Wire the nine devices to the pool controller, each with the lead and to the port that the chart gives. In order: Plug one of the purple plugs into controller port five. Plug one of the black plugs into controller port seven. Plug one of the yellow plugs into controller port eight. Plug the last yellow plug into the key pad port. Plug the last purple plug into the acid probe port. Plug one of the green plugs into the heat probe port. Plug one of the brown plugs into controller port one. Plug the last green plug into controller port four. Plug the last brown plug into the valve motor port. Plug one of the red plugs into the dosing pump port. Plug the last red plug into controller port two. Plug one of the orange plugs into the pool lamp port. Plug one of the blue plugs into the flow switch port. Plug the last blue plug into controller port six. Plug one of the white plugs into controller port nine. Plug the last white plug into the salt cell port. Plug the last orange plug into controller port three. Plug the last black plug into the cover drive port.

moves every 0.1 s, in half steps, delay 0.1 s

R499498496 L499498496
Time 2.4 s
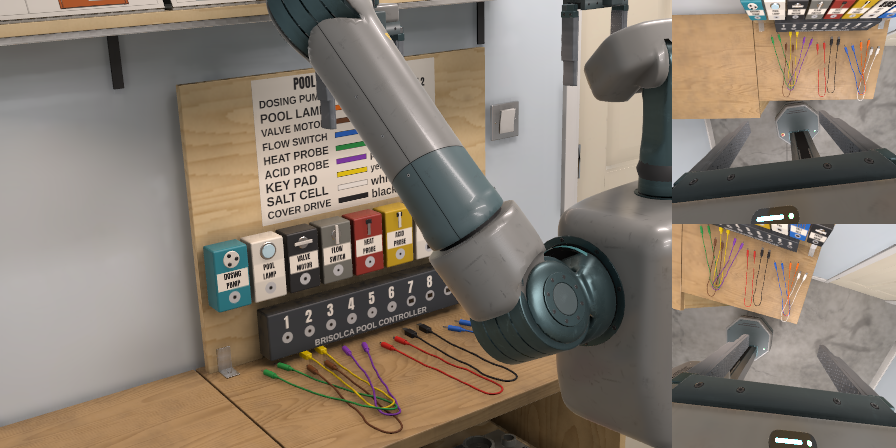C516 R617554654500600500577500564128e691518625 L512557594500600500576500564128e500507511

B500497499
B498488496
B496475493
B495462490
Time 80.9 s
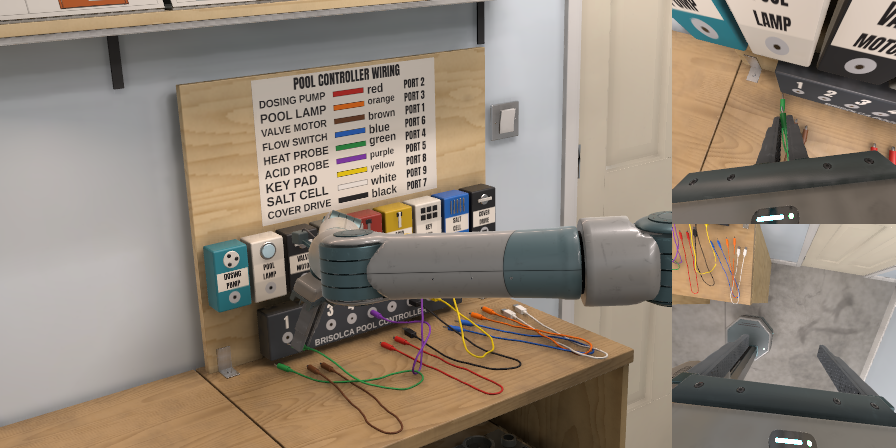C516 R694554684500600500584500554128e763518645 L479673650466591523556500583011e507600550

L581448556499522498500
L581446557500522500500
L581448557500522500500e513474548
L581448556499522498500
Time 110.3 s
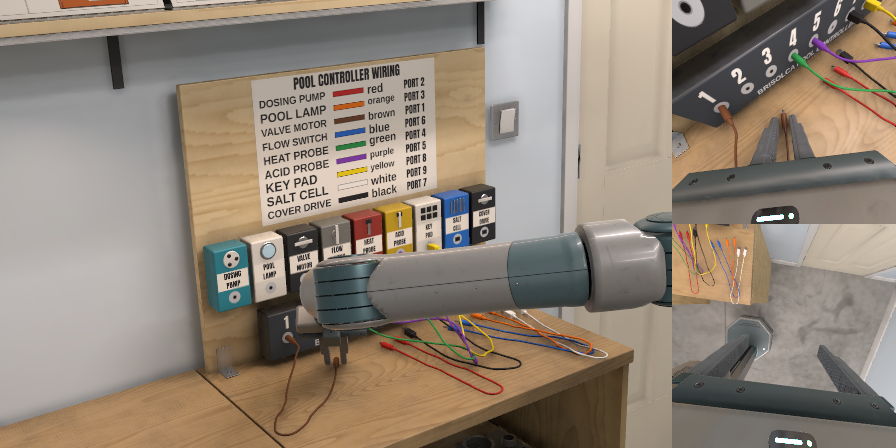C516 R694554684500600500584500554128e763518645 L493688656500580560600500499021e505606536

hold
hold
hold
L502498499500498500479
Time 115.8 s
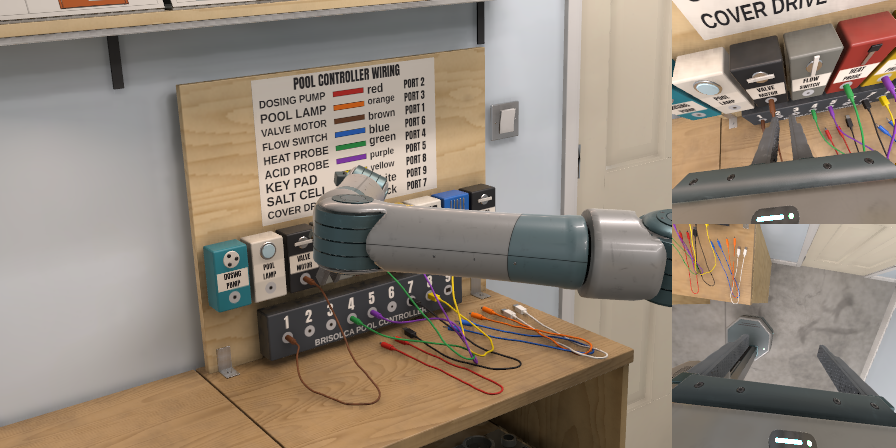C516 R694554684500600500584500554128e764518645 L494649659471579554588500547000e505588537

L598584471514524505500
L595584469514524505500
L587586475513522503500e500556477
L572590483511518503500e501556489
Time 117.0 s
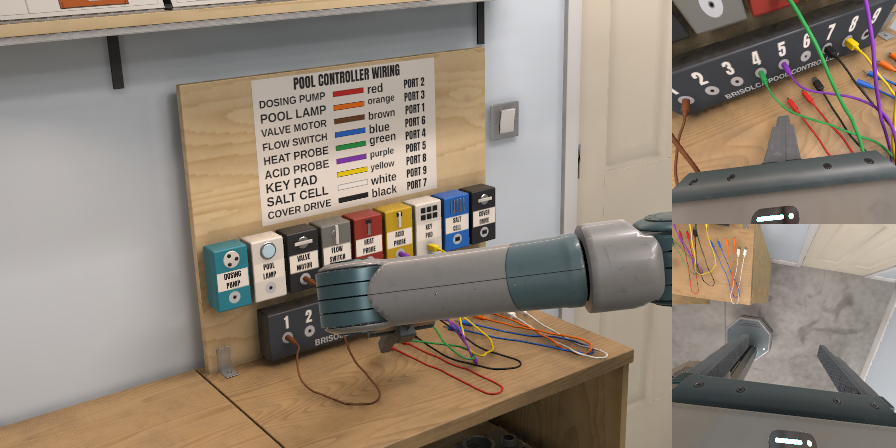C516 R694554684500600500584500554128e763518645 L518684661480571568596500528000e506608540

L514500548
L512498538
L508498525
L505498511
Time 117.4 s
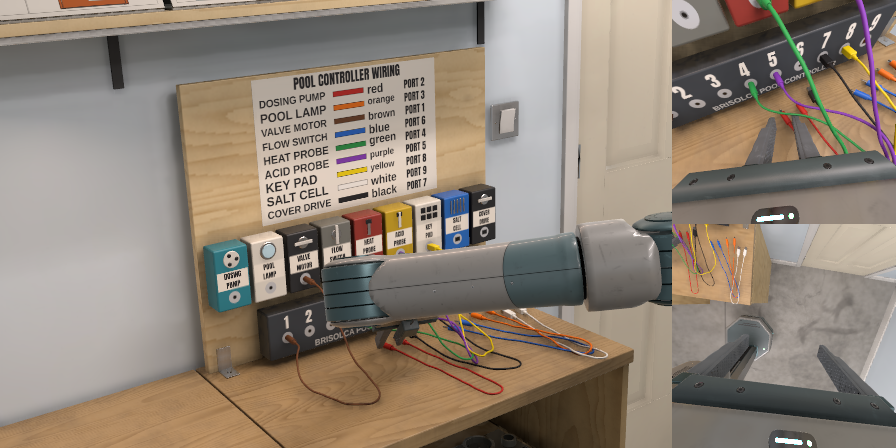C516 R694554684500600500584500554128e763518645 L520685670480571568596500528030e508610549

hold
hold
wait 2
L498510507
L496520516500500500470
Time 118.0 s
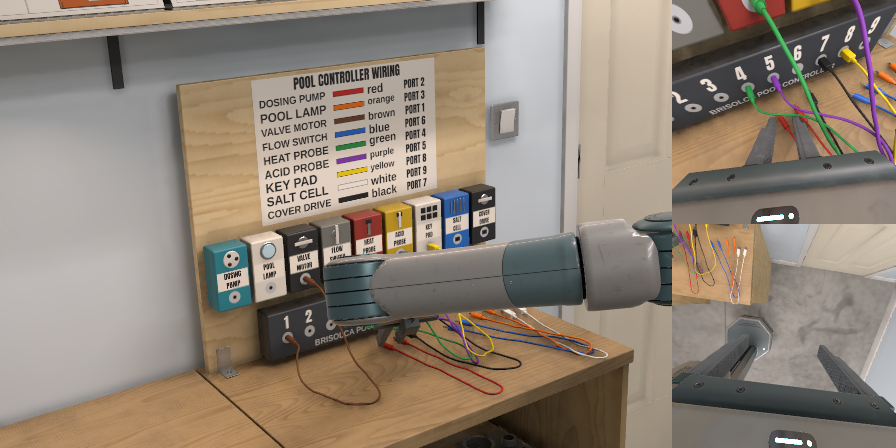C516 R694554684500600500584500554128e764518645 L520685671480571568596500528030e508610549

L496522516
hold
hold
hold
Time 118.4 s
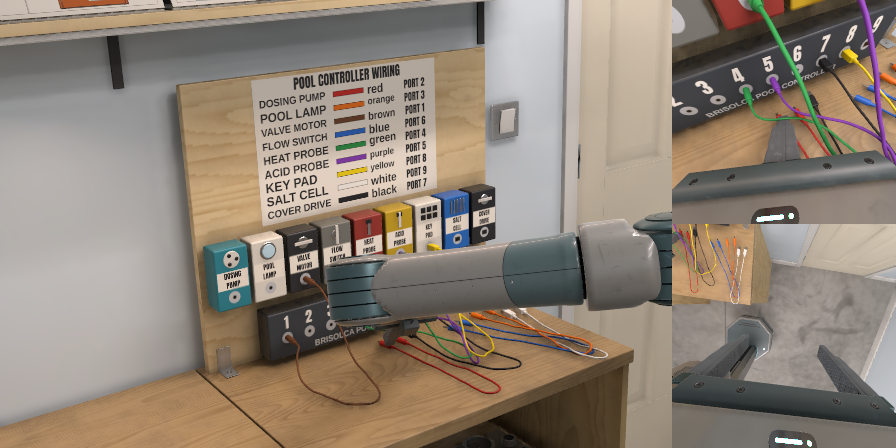C516 R695554684500600500584500554128e763518646 L520686673480570568596500528000e508611551

hold
hold
hold
hold
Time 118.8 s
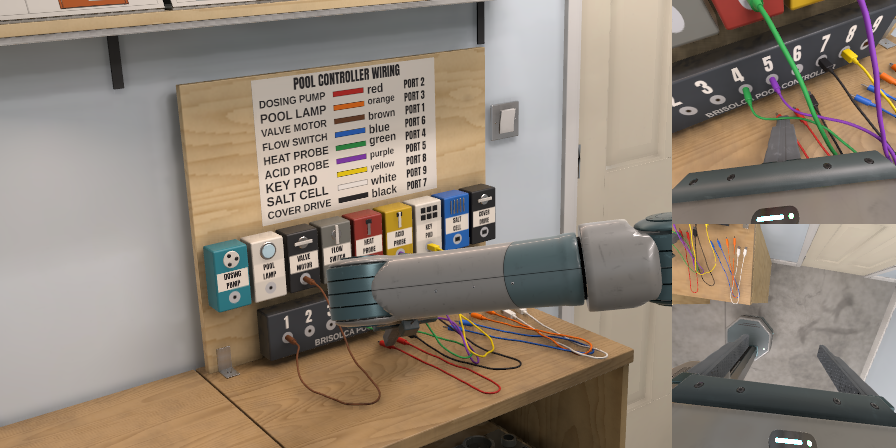C516 R695554684500600500584500554128e763518646 L520686674480570568596500528000e508611551

hold
L496502499498498501500
L496494499498498501530e500488506
hold
L500492500
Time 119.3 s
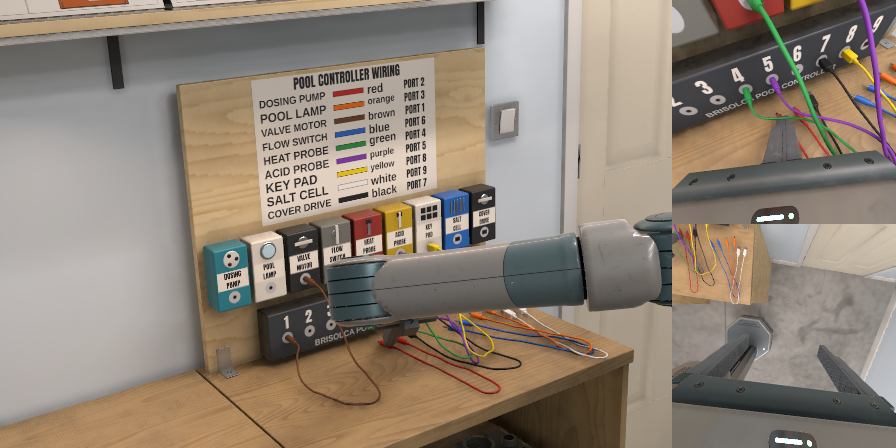C516 R694554684500600500584500554128e763518646 L520686674480571568596500528015e508611551

hold
L501494498
L501506498
L499516498
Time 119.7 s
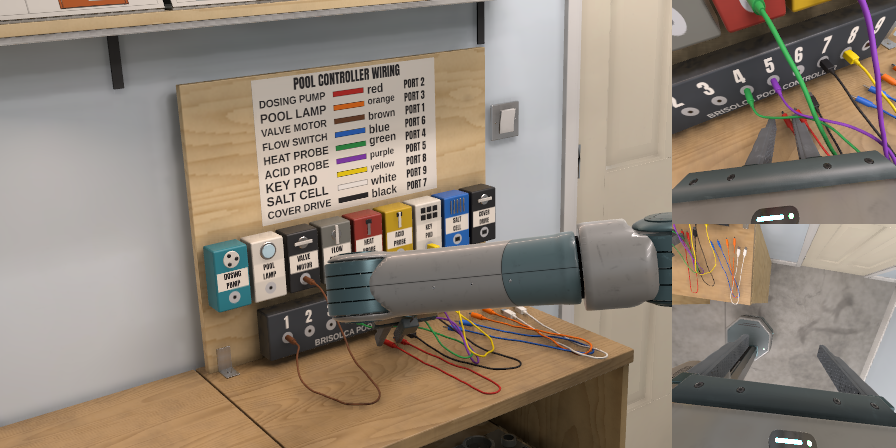C516 R694554684500600500584500554128e763518645 L520686674480571568596500529030e508610552

hold
hold
L502502499
hold
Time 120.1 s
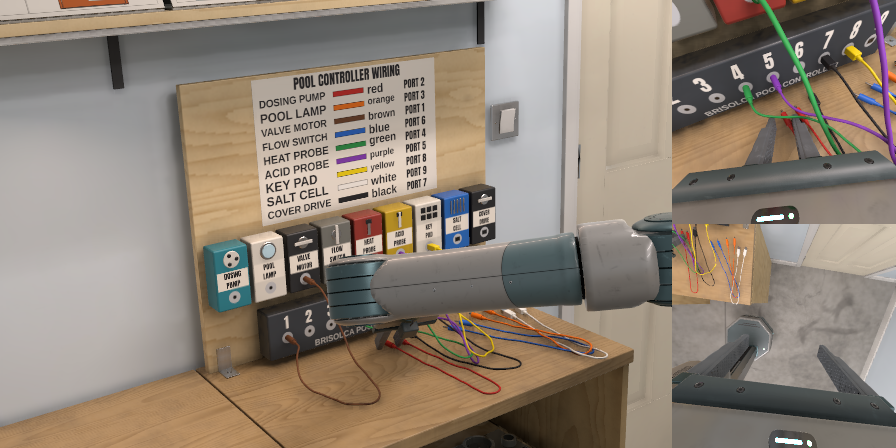C516 R694554684500600500584500554128e763518645 L520688674480571568596500529030e508611552

hold
hold
hold
hold
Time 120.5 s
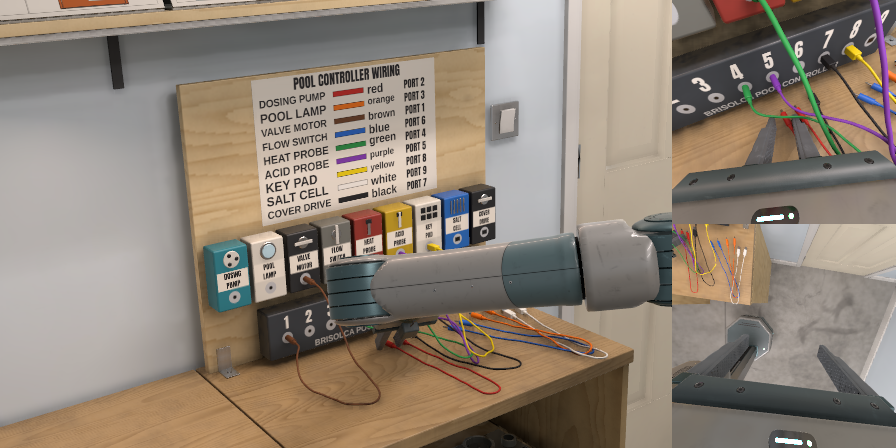C516 R694554684500600500584500554128e763518645 L520688674480571568596500529030e509611552

L501498498500500500470
hold
hold
hold
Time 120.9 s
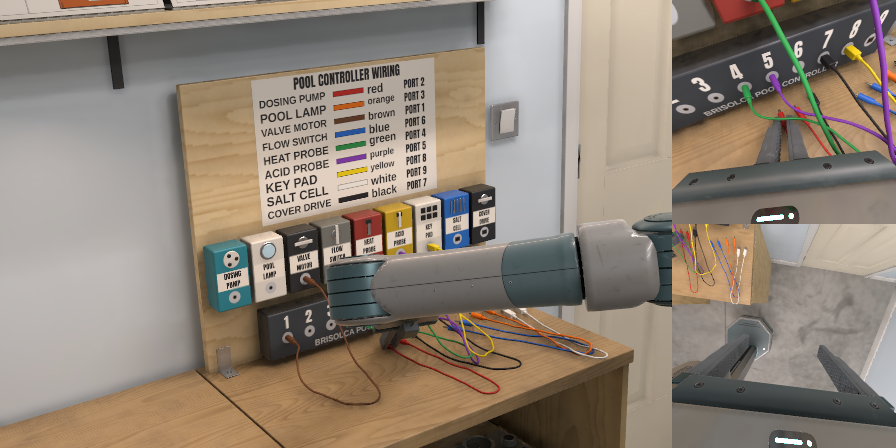C516 R694554684500600500584500554128e763518645 L520688674480571568596500529011e509611552

hold
hold
L499498498500500500513
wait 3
L499498502502494499500
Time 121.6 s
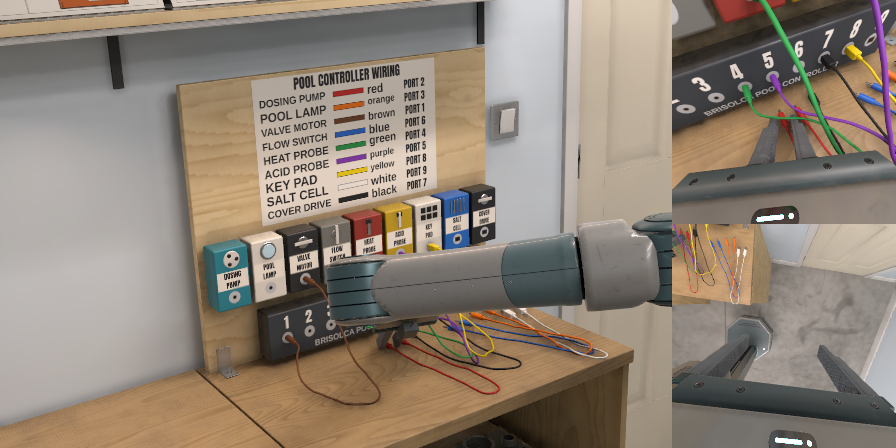C516 R694554684500600500584500554128e763518645 L520688674480571567596500529024e509611552

L494498508502482499500
L494498510502478499500
L496498507500482500500
hold
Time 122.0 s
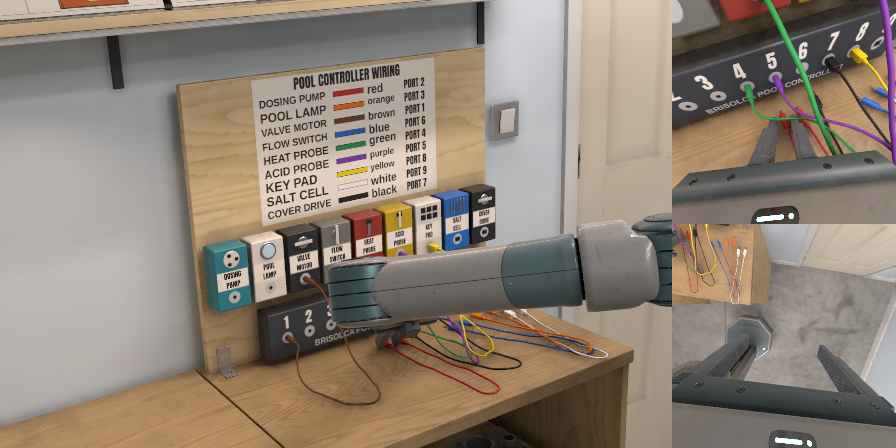C516 R694554684500600500584500554128e763518645 L519688675476571566594500535024e509613554

hold
hold
hold
L499498498500500500476
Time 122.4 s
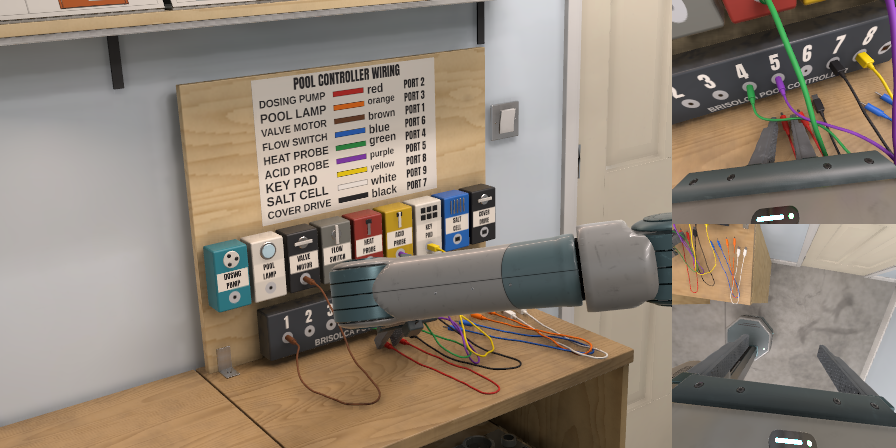C516 R694554684500600500584500554128e763518645 L519688675473571565592500539024e510614555

hold
hold
hold
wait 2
L498492484
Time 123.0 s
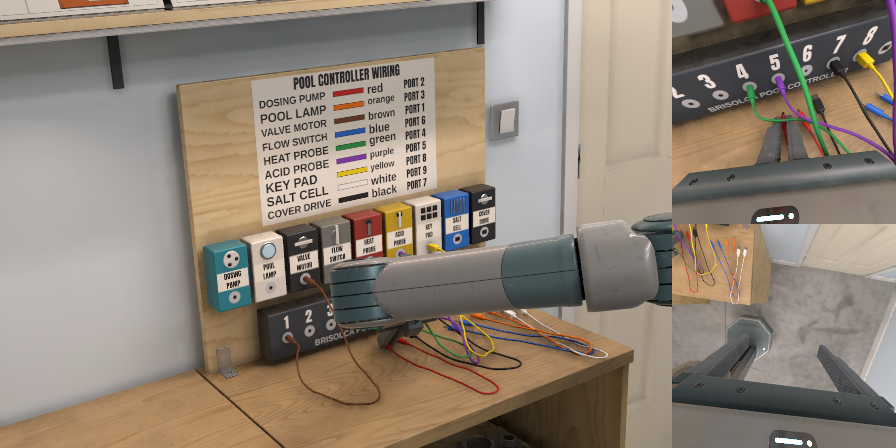C516 R694554684500600500584500554128e763518645 L519688675473571565592500539010e510613555

L493486467
L485476444
L479470427e480474433
L478466417
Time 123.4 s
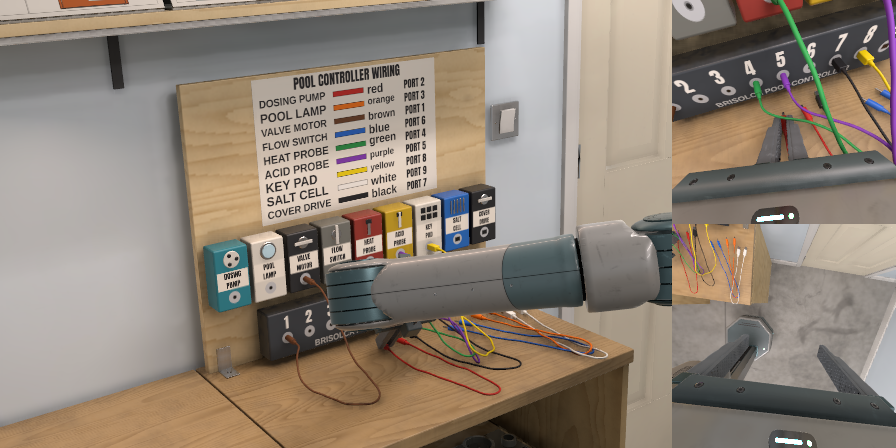C516 R694554684500600500584500554128e763518645 L517686670473571565592500539010e508613551

L477464413
L479464410
L477462411
L477462411
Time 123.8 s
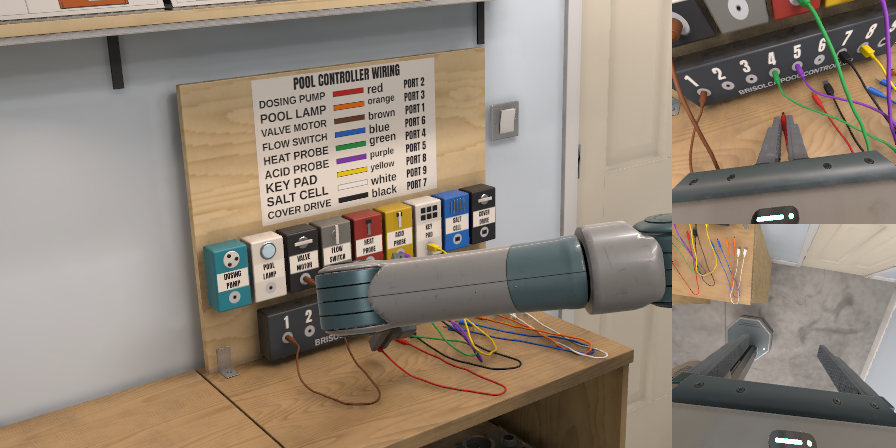C516 R694554684500600500584500554128e763518645 L513680655473571565592500539010e505607534

L477464411
L479464410
L479464412e504472410
L479462412
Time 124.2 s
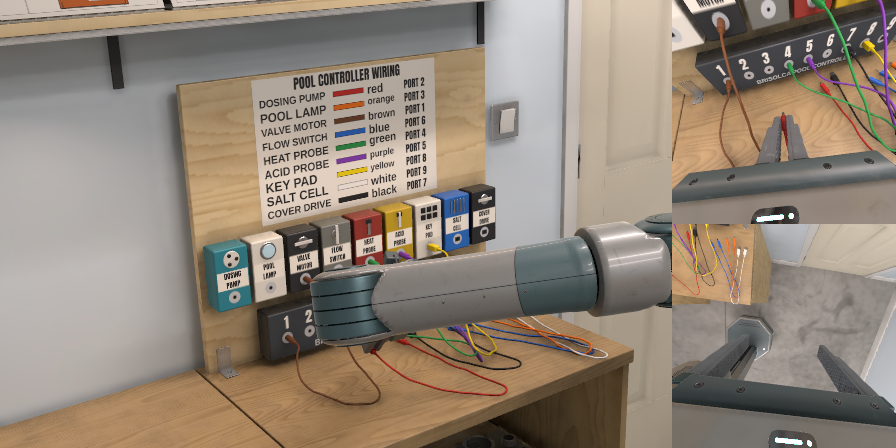C516 R694554684500600500584500554128e763518645 L510675642473571565592500539010e505605522

L477464413
L477464411
L474462414
L460456424500498500500
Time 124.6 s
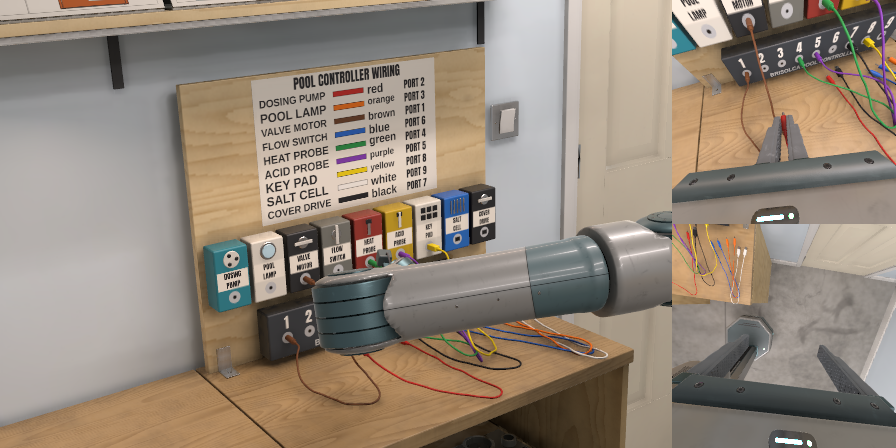C516 R694554684500600500584500554128e763518646 L506670629473571565592500539010e506600506

L441452441500496500500
L415446475500492500500
L395446509498490501500
L381442537498488501500
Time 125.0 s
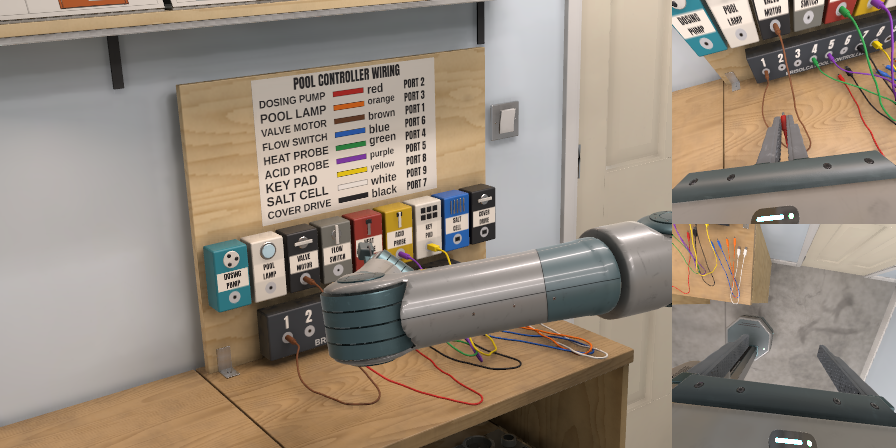C516 R694554684500600500584500554128e763518646 L494661621471571564591500541010e509597494

Re497500503 L376444549498488501500e484478558
L375442553500486500500
L375442551500486500500
L377442551501486502500
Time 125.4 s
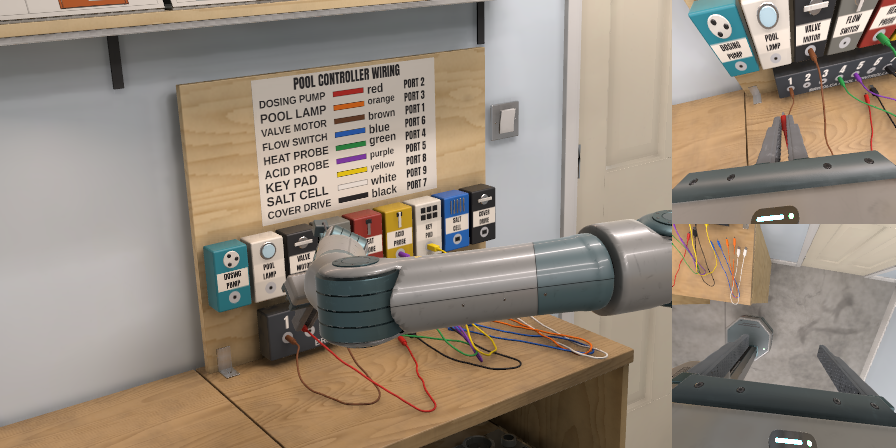C516 R694554684500600500584500554128e763518646 L477654628468572562589500547010e507595501

L379446550499486502500
L389462551501488502500
L405482549501490502500e491492583
L432498542e493496570
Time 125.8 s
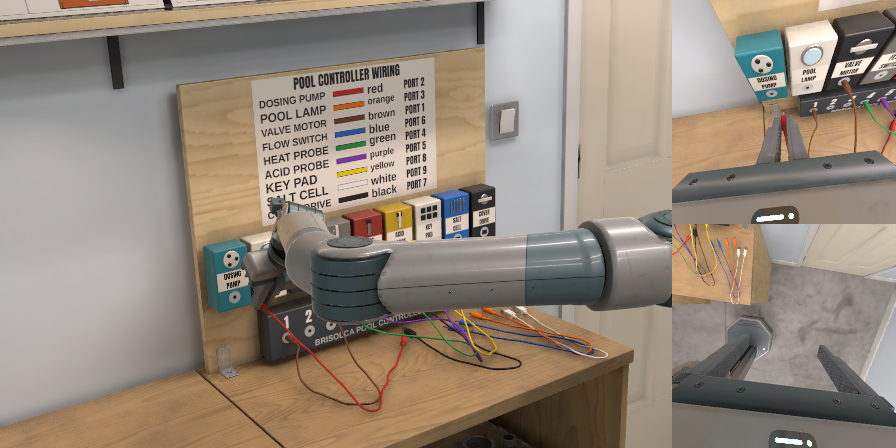C516 R694554684500600500584500554128e763518646 L456647637464572559585500553010e505592515

L457504534e497496552
L481502522
L492500510
hold
